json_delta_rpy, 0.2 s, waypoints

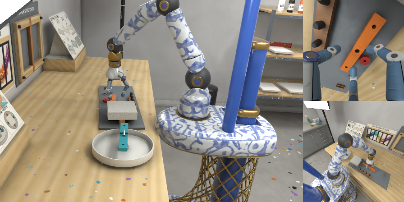R 428 -179 926, -3 -5 -100, 100 2 -3, 62, tips 0 -39 147, 33 20 146, -34 20 146. Base. Camera 357 1231 1475, -8 -92 -38, -100 5 8

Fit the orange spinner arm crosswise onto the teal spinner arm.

{"arm": {"position": {"x": 10.2, "y": 40.3, "z": -13.9}, "rotation": {"roll": 2.6, "pitch": -1.0, "yaw": 1.3}, "grip": 0.44, "thumb": {"thumb_x": 0.0, "thumb_y": -0.2, "thumb_z": 0.0}, "index": {"index_x": -0.4, "index_y": 0.0, "index_z": 0.0}, "middle": {"middle_x": -0.2, "middle_y": 0.2, "middle_z": 0.0}}, "base": {"forward": 0.0, "left": 0.1, "turn_left": 0.0}}
